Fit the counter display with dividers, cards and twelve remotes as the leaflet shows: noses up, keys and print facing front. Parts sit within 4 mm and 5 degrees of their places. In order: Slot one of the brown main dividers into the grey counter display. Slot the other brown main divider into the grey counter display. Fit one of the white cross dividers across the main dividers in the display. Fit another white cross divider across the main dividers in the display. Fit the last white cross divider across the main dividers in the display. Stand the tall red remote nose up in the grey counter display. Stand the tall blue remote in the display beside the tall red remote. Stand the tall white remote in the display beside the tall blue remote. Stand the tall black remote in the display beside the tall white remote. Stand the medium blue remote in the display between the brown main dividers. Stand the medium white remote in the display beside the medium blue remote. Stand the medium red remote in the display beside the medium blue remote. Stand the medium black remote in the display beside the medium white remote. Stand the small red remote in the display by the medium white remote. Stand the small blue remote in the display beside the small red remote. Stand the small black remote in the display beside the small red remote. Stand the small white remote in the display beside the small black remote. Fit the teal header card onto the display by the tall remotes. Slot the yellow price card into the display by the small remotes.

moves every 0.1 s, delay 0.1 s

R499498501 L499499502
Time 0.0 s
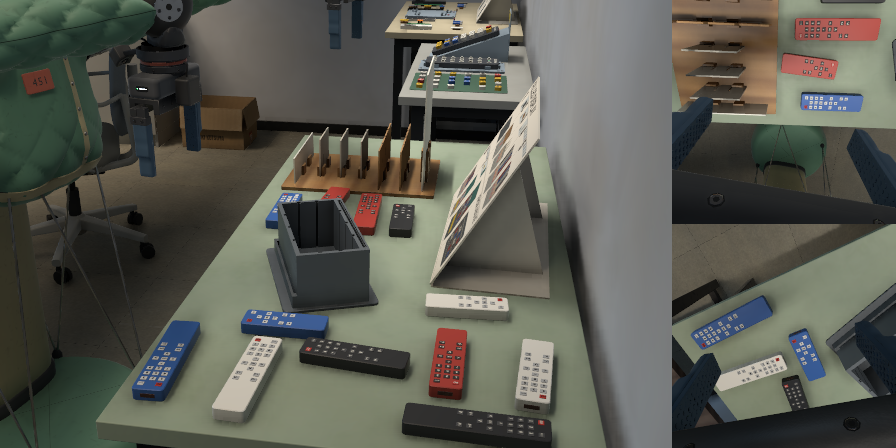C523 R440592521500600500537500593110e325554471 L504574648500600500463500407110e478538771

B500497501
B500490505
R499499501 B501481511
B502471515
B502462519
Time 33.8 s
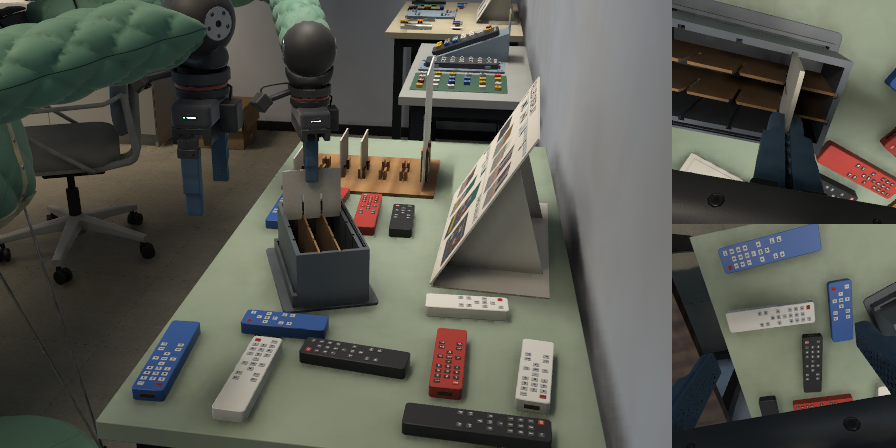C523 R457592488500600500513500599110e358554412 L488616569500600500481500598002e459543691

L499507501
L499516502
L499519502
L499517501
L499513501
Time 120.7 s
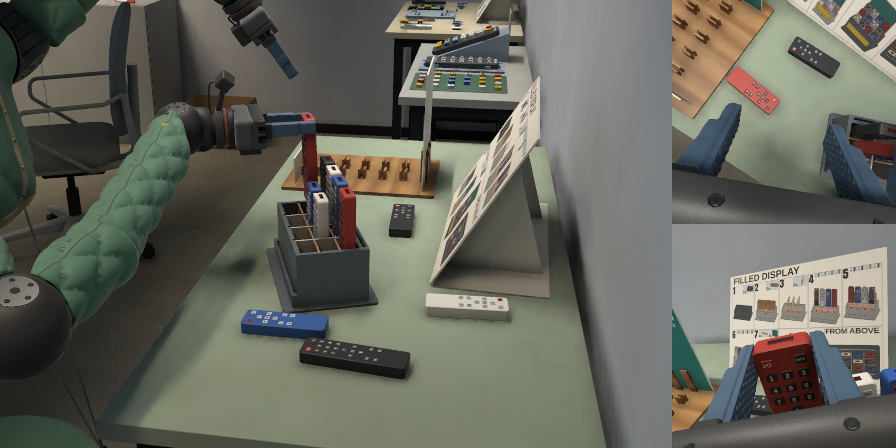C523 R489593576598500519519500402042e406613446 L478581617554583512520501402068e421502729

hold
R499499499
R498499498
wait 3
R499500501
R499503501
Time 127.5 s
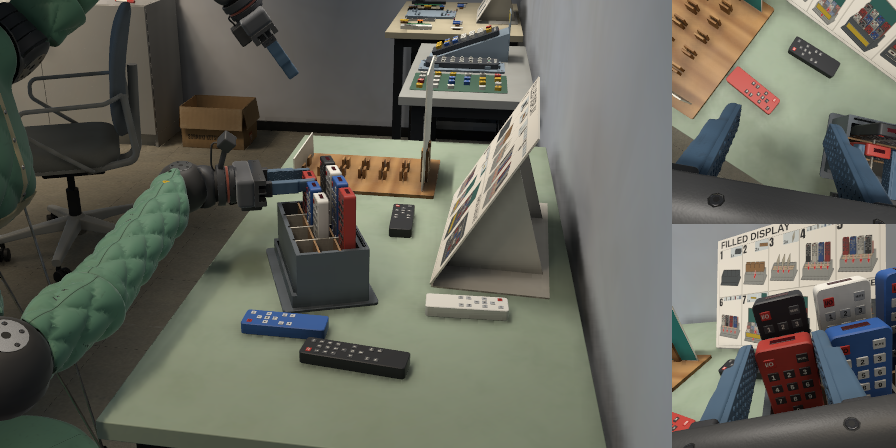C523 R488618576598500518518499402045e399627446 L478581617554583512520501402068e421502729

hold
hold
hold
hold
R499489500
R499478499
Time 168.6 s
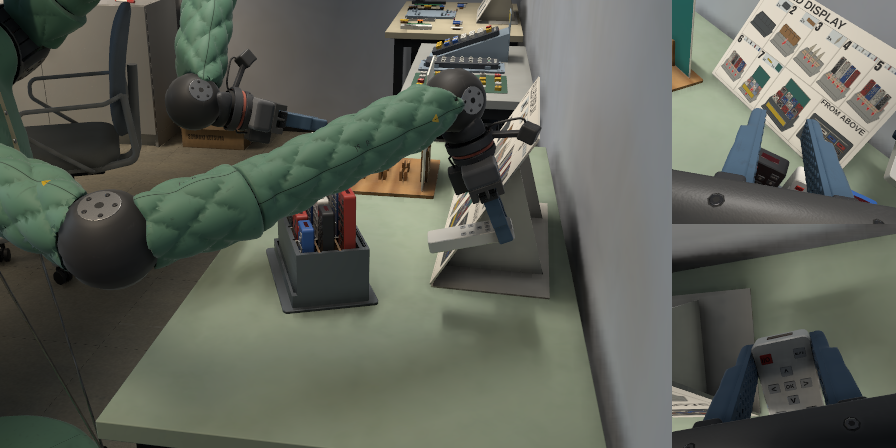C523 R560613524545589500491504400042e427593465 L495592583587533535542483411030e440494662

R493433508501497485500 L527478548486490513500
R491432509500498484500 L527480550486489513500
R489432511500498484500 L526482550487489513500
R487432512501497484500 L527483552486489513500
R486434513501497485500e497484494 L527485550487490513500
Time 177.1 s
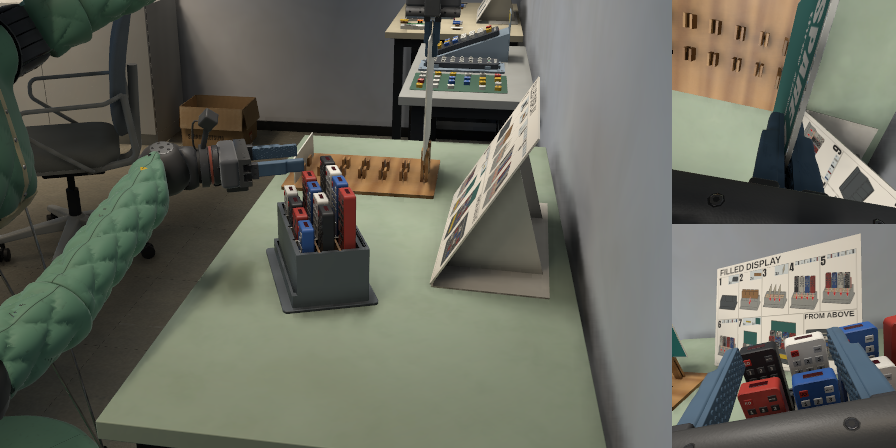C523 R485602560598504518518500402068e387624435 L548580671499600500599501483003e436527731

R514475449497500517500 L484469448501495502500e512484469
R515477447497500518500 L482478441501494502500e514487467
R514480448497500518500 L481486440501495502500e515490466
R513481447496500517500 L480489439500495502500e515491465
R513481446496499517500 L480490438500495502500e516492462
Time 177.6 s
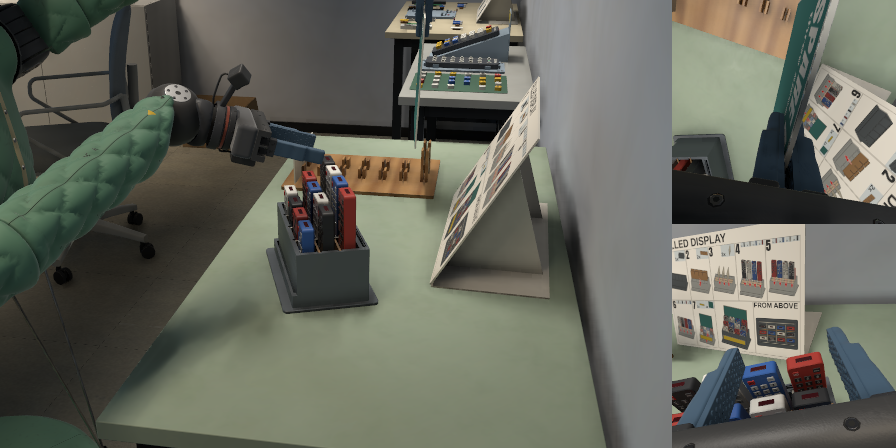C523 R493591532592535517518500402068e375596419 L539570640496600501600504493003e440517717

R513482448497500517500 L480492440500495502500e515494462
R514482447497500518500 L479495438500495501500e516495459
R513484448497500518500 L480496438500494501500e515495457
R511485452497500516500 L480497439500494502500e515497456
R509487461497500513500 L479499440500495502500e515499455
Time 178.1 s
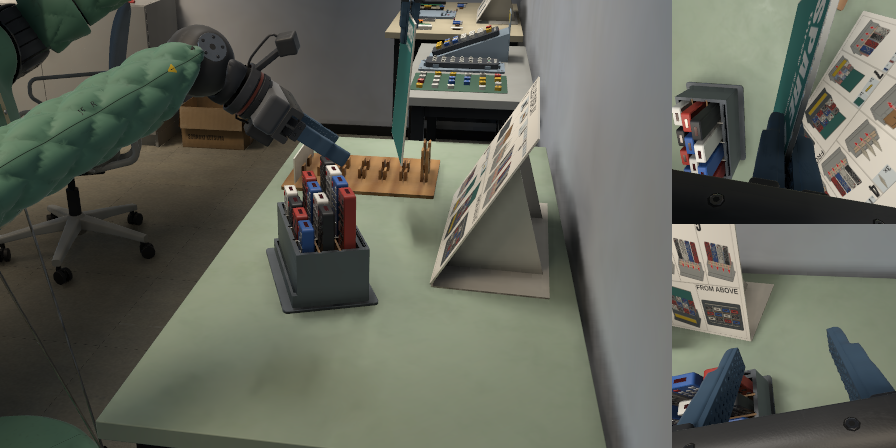C523 R500582503576563515519501402068e368581414 L528567606493600502600507503003e444511698

R506490472498500509500 L479501441500495502500e514500454
R504494483498500506500 L479502441500495502500e513501452
R501496492 L478504441500495501500e512503451
L478508442500495501500e511505451
L478511448500495502500
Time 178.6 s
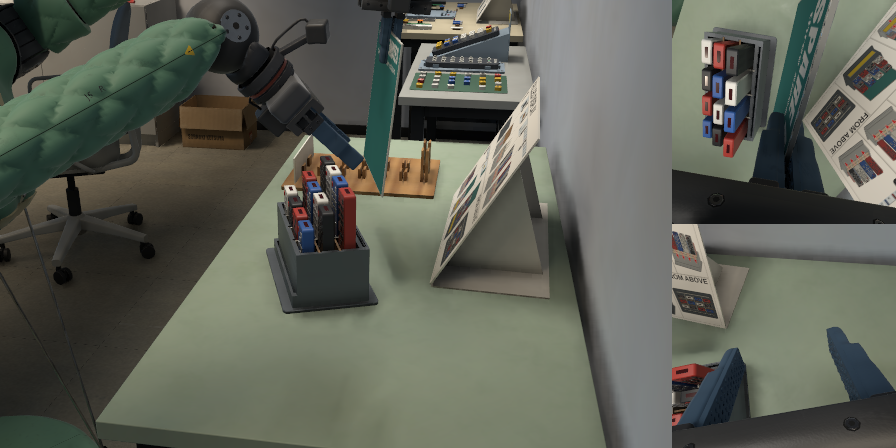C523 R502580493570570513519500402068e368578414 L517570573489599502599510513003e448509676

R499498502500500500500 L480514454500495501500
L485517470500497501500
L489516485500498501500
L494509496
hold
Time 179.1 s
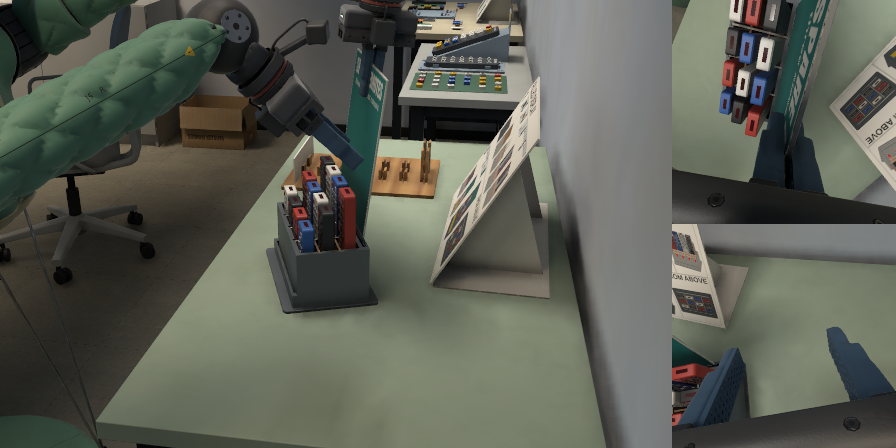C523 R503580494570571514519500402068e368578414 L510579558487599502598512518003e451512666

R499497502
hold
hold
hold
hold
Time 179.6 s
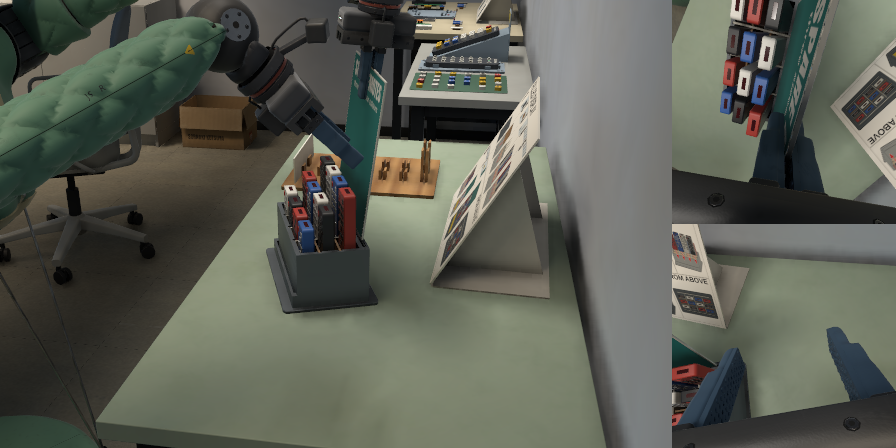C523 R503580494570570513519500402068e368578414 L510578558487599502598512518003e451512666

R499499503 L500499504
hold
R499498503 L499498503
hold
R499498501
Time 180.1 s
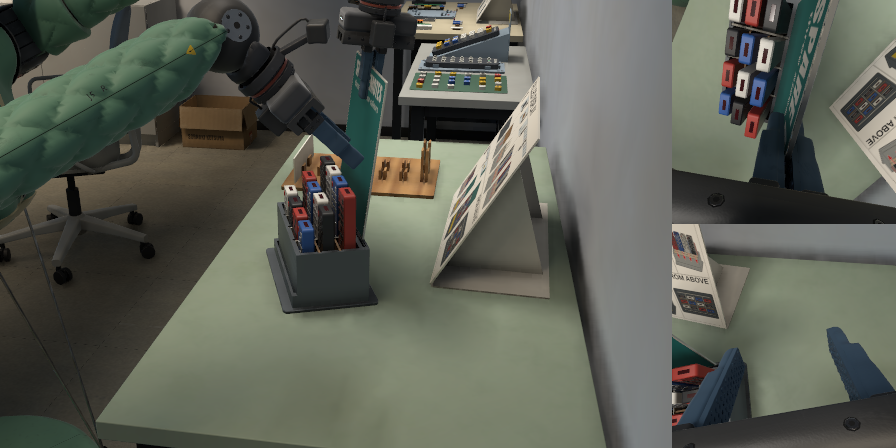C523 R503580494570571513519500402068e369578414 L510579559487599502598512518003e451512667

L499499501
L499502501
L499506501
L499507501
L498505501
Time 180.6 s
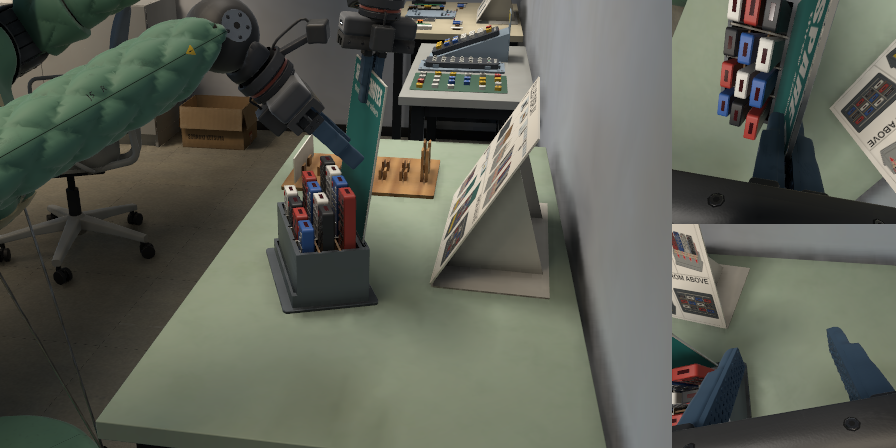C523 R503580494570571513519500402068e368578414 L510581558487599502598512518003e452513667

L501502502
L503500502e504507489
L499500498500499498500e502503488
L493500494500499496500e501500488
L488500496499500493500
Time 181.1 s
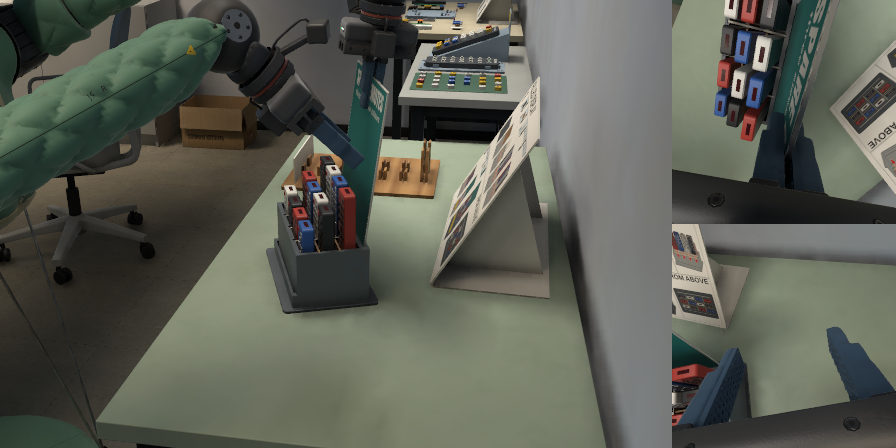C523 R503580494570571513519500402068e368579414 L510583557489599502598510519003e451512666

L486500503498500492500
L487501505497499493500
L490501505498500495500
L494500502
hold
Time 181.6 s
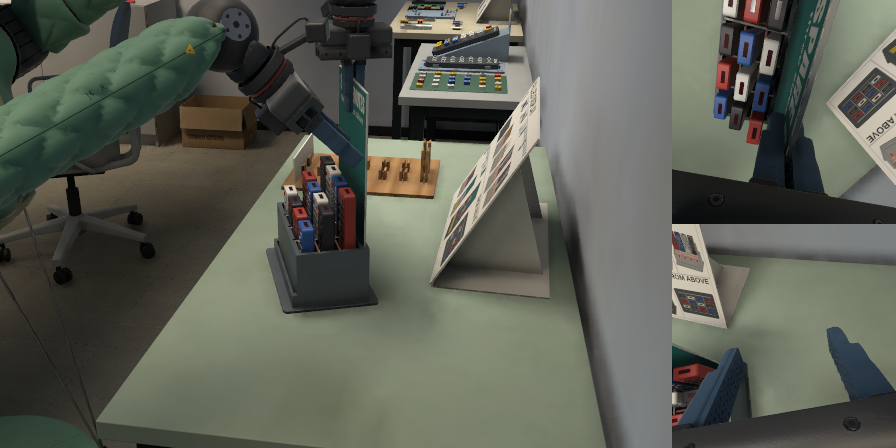C523 R503580494570570513519500402068e369579414 L504584558500600499598500519003e448508671

L499499501
hold
hold
hold
hold
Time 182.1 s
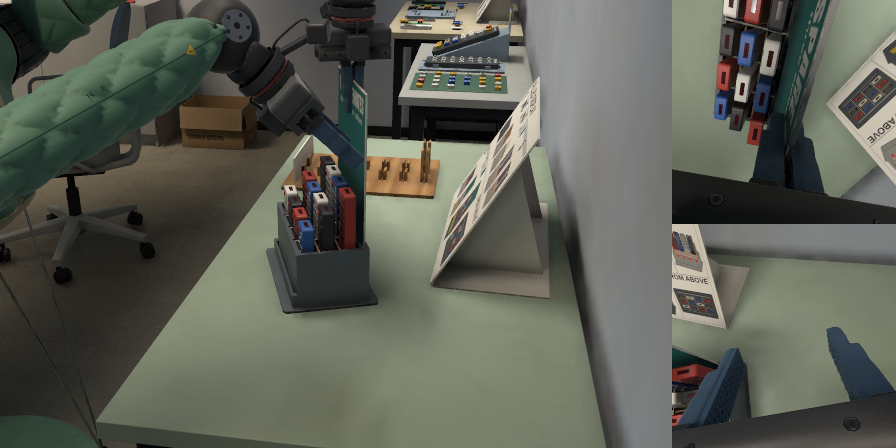C523 R503580494570570513519500402068e369579414 L504584558500600499598500519003e448508672

L499498501
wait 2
L498507502
L498518502
L499527501
L499530501e511517489
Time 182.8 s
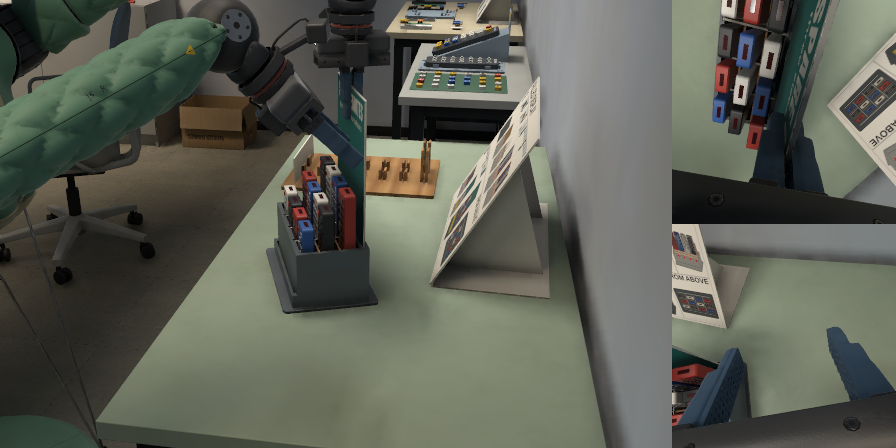C523 R503580494570570513519500402068e369579414 L504589558500600499598500519003e450511672

L499529501
L499524501
L498518502
L498510502500500500519
L499503501
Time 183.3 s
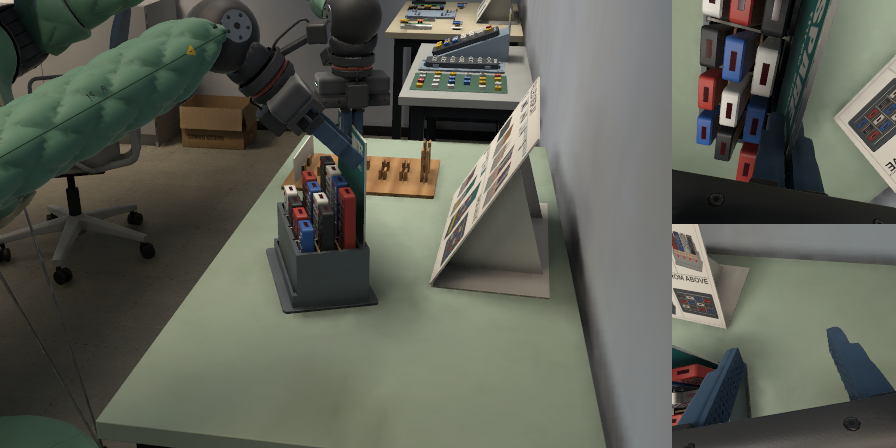C523 R503580494570571513519500402068e368578414 L504603558500600499598500519003e452515671

L499500501
hold
hold
hold
hold
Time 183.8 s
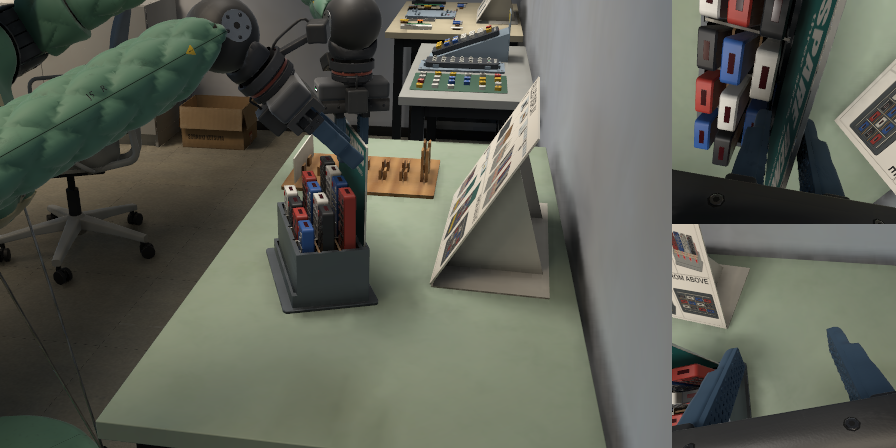C523 R503580494570571513519500402068e368578414 L504604558500600500598500519022e453516671

L499486501
L499471502
L498456504e494488496
L497450510500501500500e491485501
L494461530500503500500
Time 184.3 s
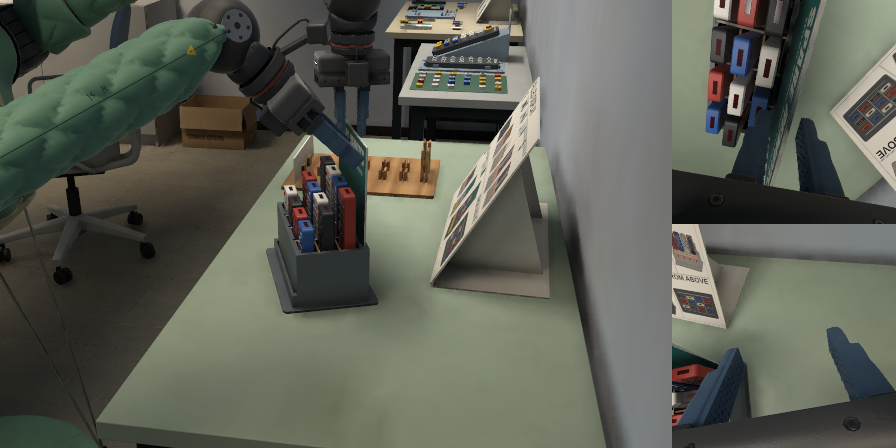C523 R503580494570570514519500402068e368579414 L504588560500600500598500518022e448508673

L490482552500504500508
L489497563500504500500
L488504563500504500500e490505549
L487508562501505500500e488507548
L487510562501505500500e487511549
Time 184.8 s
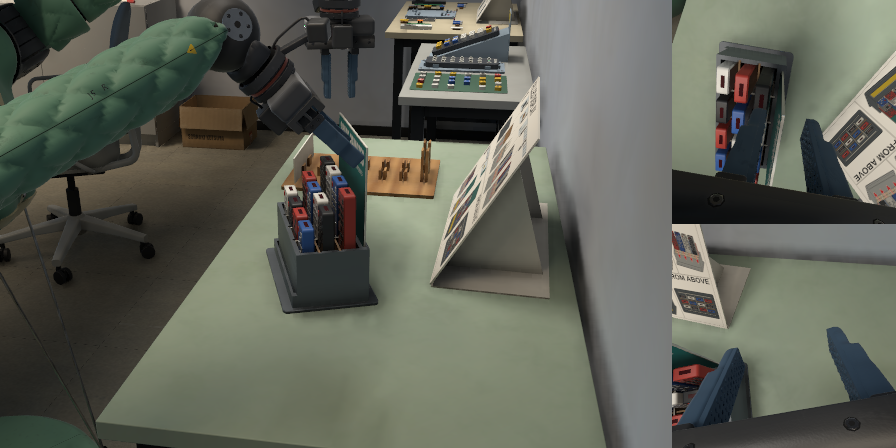C523 R503580495570571513519500402068e368578414 L499586591501600500599500510030e441507702

L487513562500505500500e486515549
L488513562500505500500e484517549
L487515562500505500500e483520548
L488516561500505500500e482520544
L488516561501505500500e480521544
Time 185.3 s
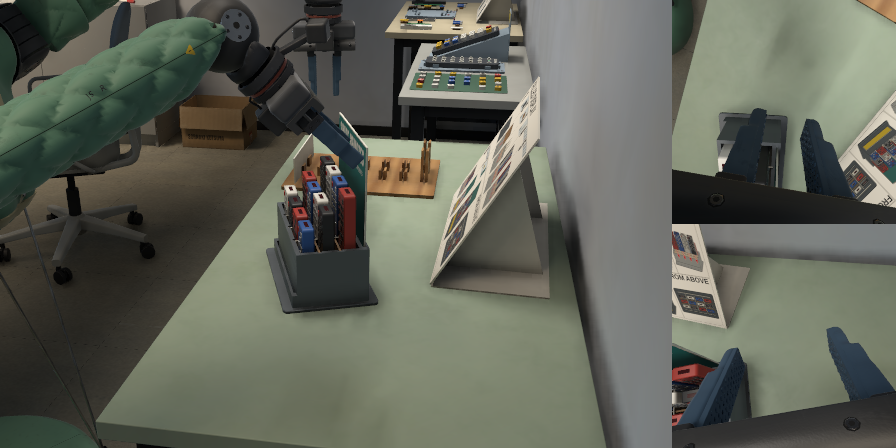C523 R503580494570570514519500402068e368579414 L492594624501600499600499501030e428515732

L488517560501504501500e478523542
L488518560500504501500e476525542
L488520559500505500500e474527541
L488521558500505500500e476539541
L488523558501505500500e475545540
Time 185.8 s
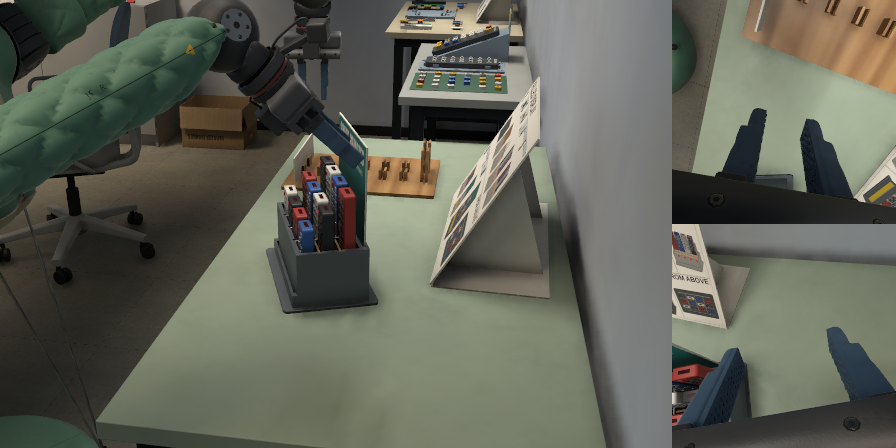C523 R503580494570570514519500402068e368579414 L486605656501600499600499492030e412531758

L489525557501504500500e472538535
L489527556500504500500e470532530
L490527549500504500500e474535526
L491526539501504500500e480533520
L494525527501503500500
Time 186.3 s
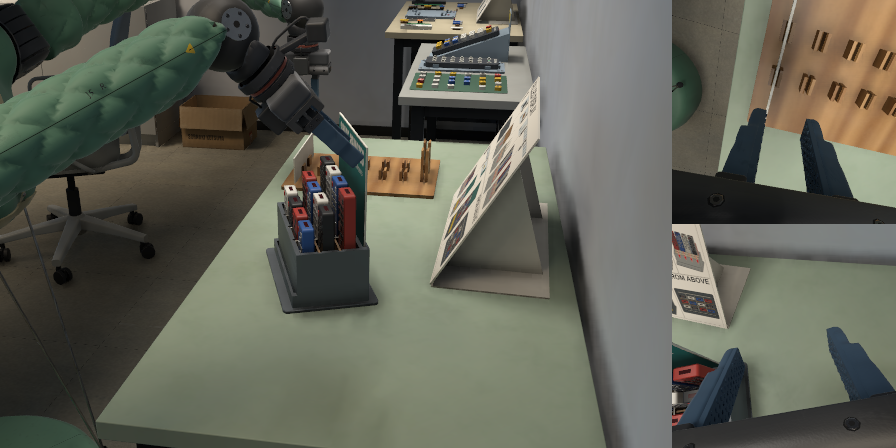C523 R503580495570570513519500402068e368579414 L481620684501600499599499484030e395551776

L497519515500502500500
L498509505
hold
L499498499
hold
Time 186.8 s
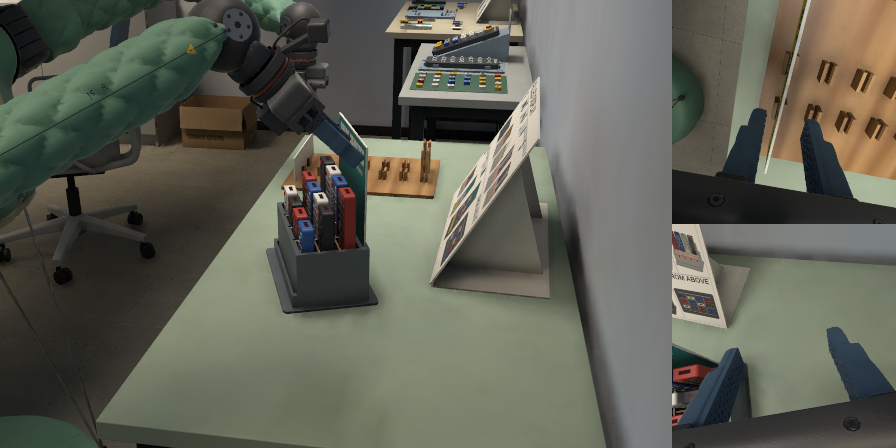C523 R503580495570571513519500402068e368579414 L481625688501600499598499482030e392555778

hold
hold
L499499499
L499499498
L499499498
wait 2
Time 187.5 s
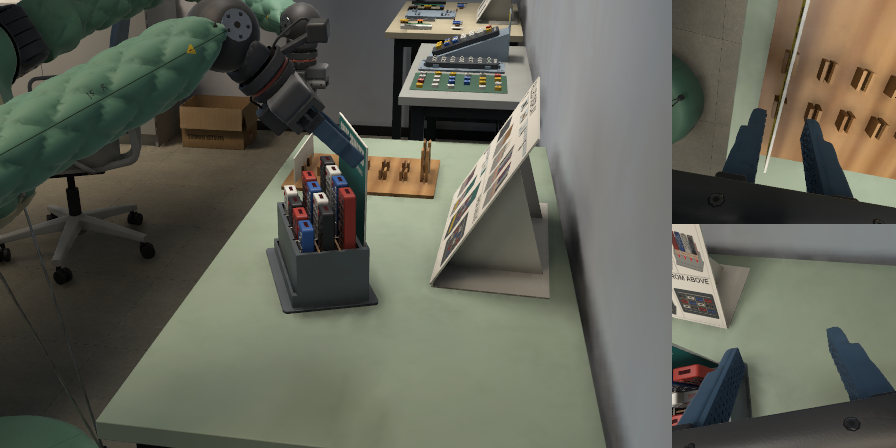C523 R503580495570571513519500402068e368579414 L481626687501600499598499482030e393555778

L499511500501500499500
L498524500
L498528500
L499524500
L499518500e509502496
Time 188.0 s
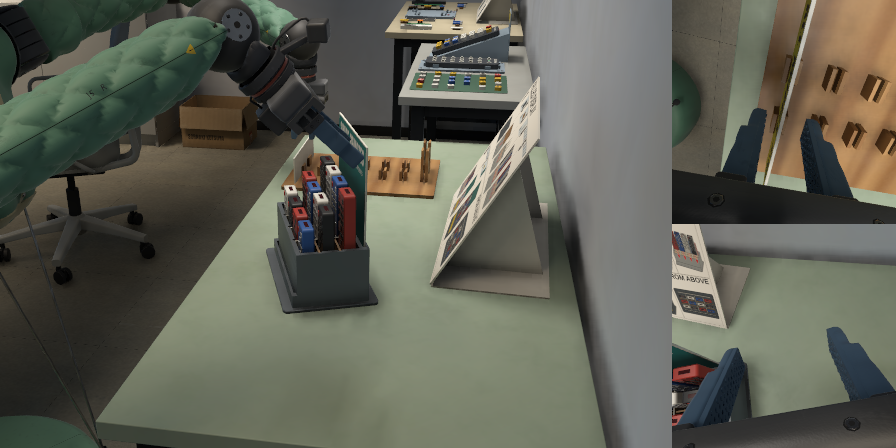C523 R503580495570571513519500402068e368579414 L481637687501600500598499482030e394558778

L499511500500501499470e508500496
L499504499e507499496
Le506498496
L499499500
L499496500
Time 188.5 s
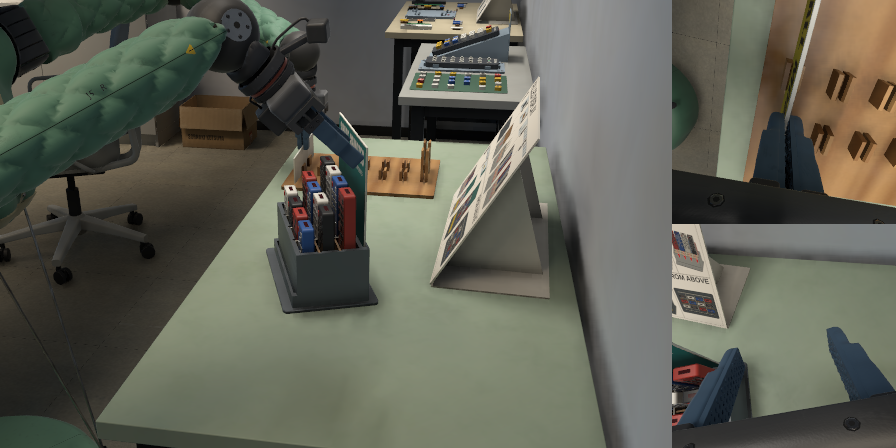C523 R503580495570571513519500402068e368579414 L481640687502600500598498481002e395558777

L499486500
L497474499500499500500
L486464491500498499500
L474460480500497498500
L472464465500496497500e509483492
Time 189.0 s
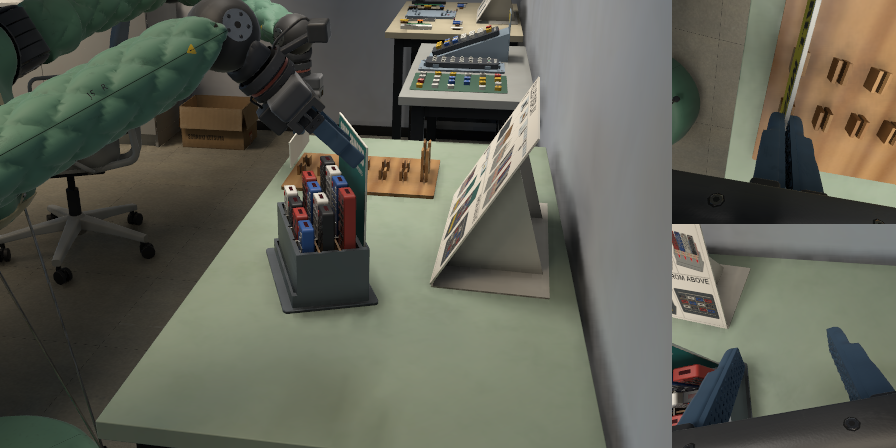C523 R503580495570571513519500402068e368579414 L475627683504600500599496484002e392556779

L474472451500496497500e523477484
L480480443500496498500e535475476
L483485440500496498500e541474469
L485488438500496497500e544472464
L487489437499496497500e546473459
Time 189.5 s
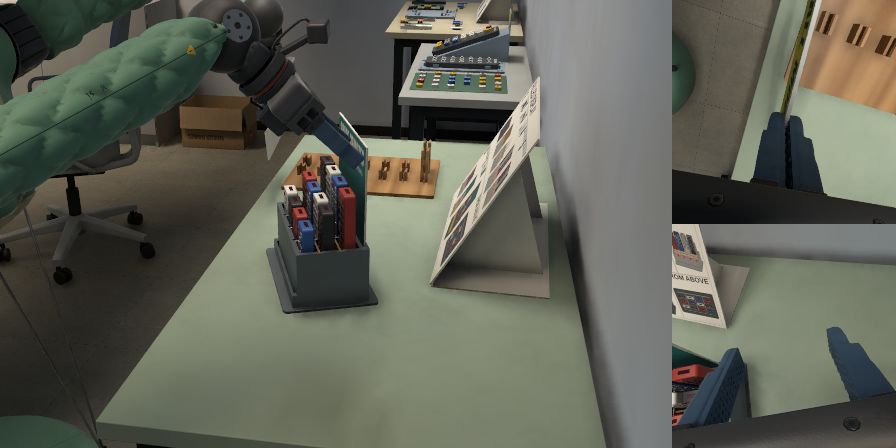C523 R503580494570571513519500402068e369579414 L465616653509600501599491492002e407542766

L489492438499495497500e547474454
L490494437499495497500e547474448
L492496436499496497500e547478443
L494498436500496497500e546482439
L496500437499496497500e543486435
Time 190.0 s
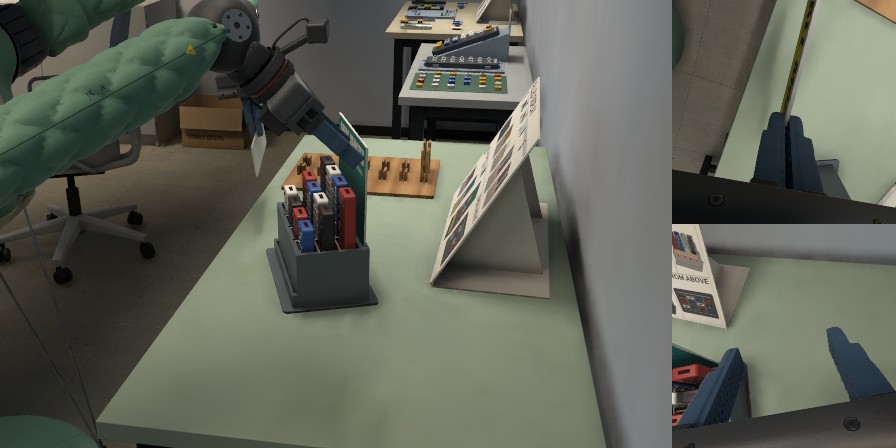C523 R503580494570571513519500402068e368579414 L460614618515599502599485500002e431528738

L497501438499496497500e538486435
L498502439499496496500e535490433
L500504438499496496500e533495431
L503507438499496497500e530499430
L505509440500496497500e526503431
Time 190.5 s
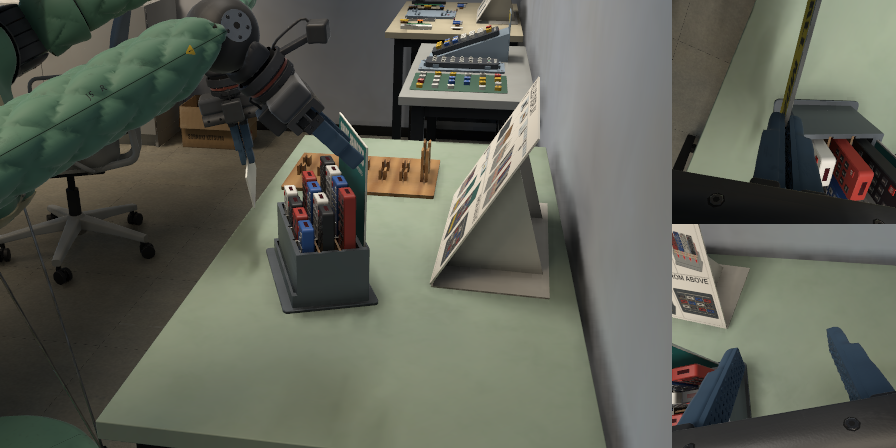C523 R503580494570571513519500402068e368578414 L460617584520598503598480508002e449521701

L509513442500495497500e523508432
L513517442499495496500e521513433
L518520451499496496500e517517443
L520523462499497497500e514520454
L520521477499498498500
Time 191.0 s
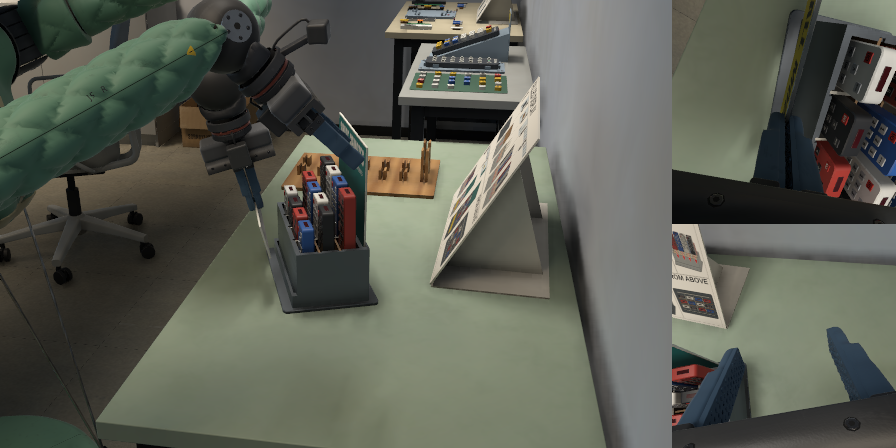C523 R503580494570571514519500402068e369578414 L467627555525597505595475516002e457526669

L518516490499498498500
L511508499
L503502502500500499500
hold
hold
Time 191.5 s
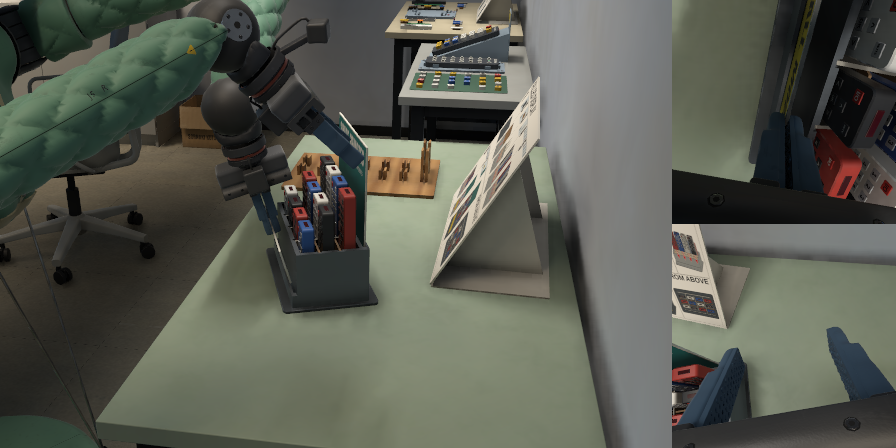C523 R503580494570570513519500402068e368578414 L472632552526596505595473518002e459530666

hold
hold
L500498502
L500498503
hold
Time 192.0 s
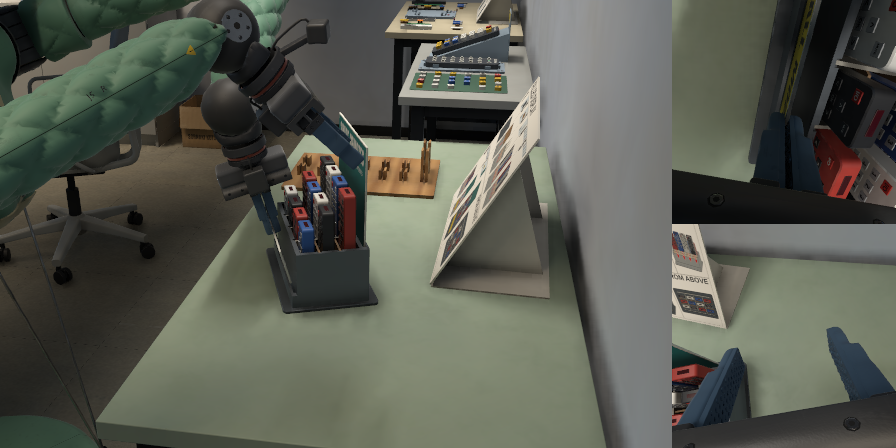C523 R503580494570571513519500402068e369578414 L473632552526596505595473518002e459530666

L499499502
hold
hold
L501504502501499500500
L503508503502499501500
L503508503
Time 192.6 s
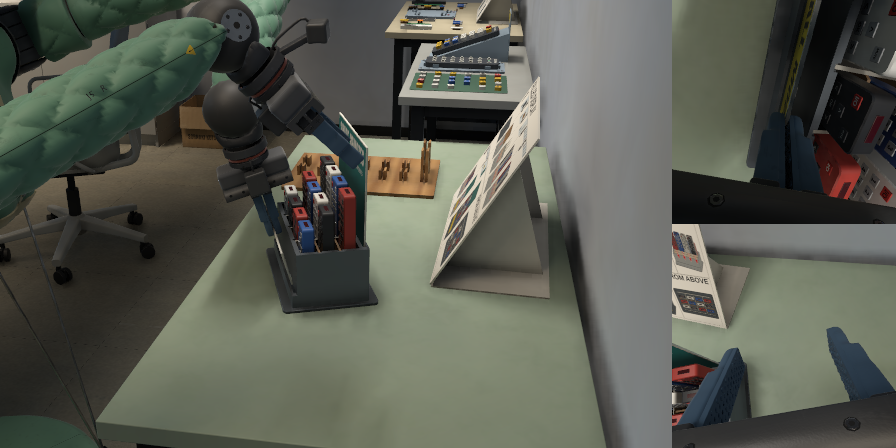C523 R503580494570570513519500402068e369578414 L473635553526596507595473518002e459531665

L502504502501500500500
L500503501
L500502501
L500501499
L500500497
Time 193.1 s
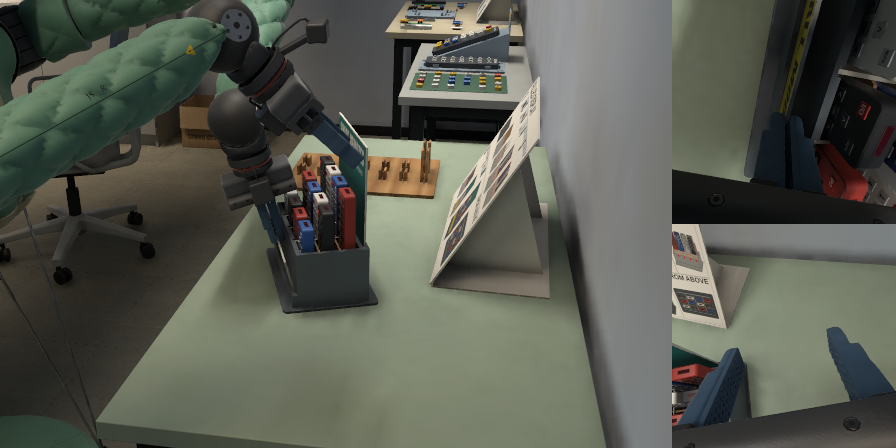C523 R503580494570570513519500402068e369578414 L474637553525596508595474518002e460532664

L500500498498500499500
L499501501497500499500
hold
L498500503499500499500
hold
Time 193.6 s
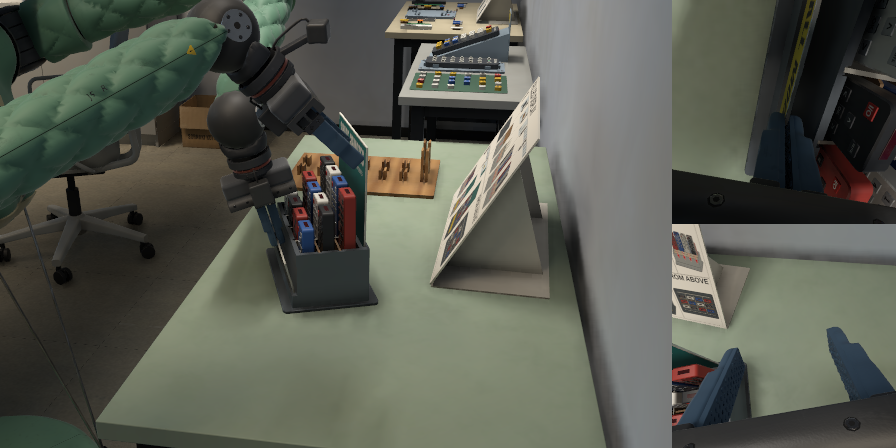C523 R503580494570571513519500402068e369578414 L474638552526596505595473518002e460533665

hold
hold
L499499502500500500510
L499499502500500500506
hold
hold
